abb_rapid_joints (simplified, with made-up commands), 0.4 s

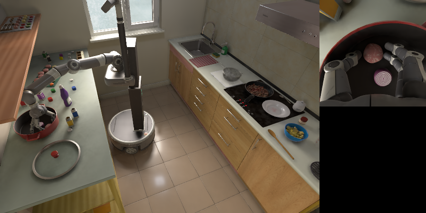R joints -35 76 43 31 -51 95 -28, 531 609 30, -25 22 -94, 63 78 1, 63, tips 0 -45 176, 30 41 178, 0 42 178, -30 115 164. Torso joints 801. Base. Camera -294 1589 1122, -3 -73 -68, -100 4 0
MoveAbsJ [-34.6,75.7,43.4,31.4,-51.4,95.2,-27.6], v10, fine, tool0;
g_MoveTo 63.3;
Set_thumb [0.0,-44.7,175.9];
Set_index [30.3,41.0,178.1];
Set_middle [0.0,41.9,178.2];
Set_ring [-30.3,115.4,164.4];
Set_torso [801.5];
Set_base [0.0,0.0,0.0];

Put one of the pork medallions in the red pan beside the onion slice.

MoveAbsJ [-32.8,73.0,45.2,35.7,-52.0,92.7,-25.0], v50, fine, tool0;
g_MoveTo 66.4;
Set_thumb [0.0,-46.5,175.8];
Set_index [30.3,41.0,177.7];
Set_middle [0.0,42.2,178.3];
Set_ring [-30.3,124.3,157.4];
Set_base [0.1,0.0,0.0];
